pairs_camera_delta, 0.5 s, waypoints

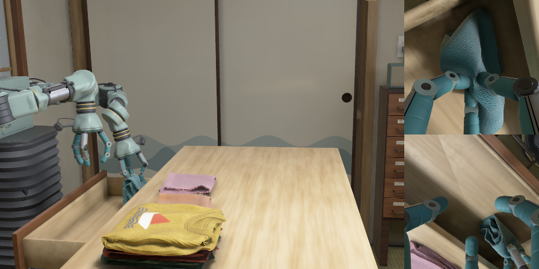R -351 81 1532, 7 100 7, 3 -7 100, 65, tips 0 -41 147, 35 20 147, -35 20 146. L -236 158 1729, 28 95 14, 95 -26 -14, 7, tips 0 16 145, 9 -4 143, -8 -5 143. Base. Camera 1290, -3 -98 -20

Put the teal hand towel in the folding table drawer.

R: position x=+0 y=+0 z=+0 grip=+1 thumb thumb_x=+0 thumb_y=+0 thumb_z=+0 index index_x=+0 index_y=+0 index_z=+0 middle middle_x=+0 middle_y=+0 middle_z=+0 | L: position x=-32 y=+32 z=+13 rotation rx=+0.1 ry=+0.8 rz=+0.2 grip=-2 thumb thumb_x=+0 thumb_y=-18 thumb_z=-11 index index_x=-21 index_y=+12 index_z=-16 middle middle_x=+21 middle_y=+12 middle_z=-15 | base forward=+0 left=+0 turn_left=+0.0
